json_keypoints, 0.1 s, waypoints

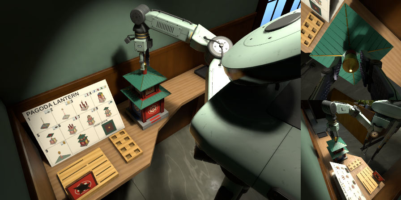R 737 -151 357, 0 0 -100, 52 -85 0, 37. Base. Camera 56 422 889, 56 -50 -66, -69 -73 -4
{"arm": {"points": [736.8, -150.6, 477.0, 722.0, -126.5, 357.0, 751.7, -174.9, 357.0]}, "base": [0.0, 0.0, 0.000]}

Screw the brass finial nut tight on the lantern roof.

{"arm": {"points": [738.0, -150.4, 478.0, 711.5, -139.2, 358.1, 763.0, -161.7, 357.8]}, "base": [0.1, 0.1, 0.000]}
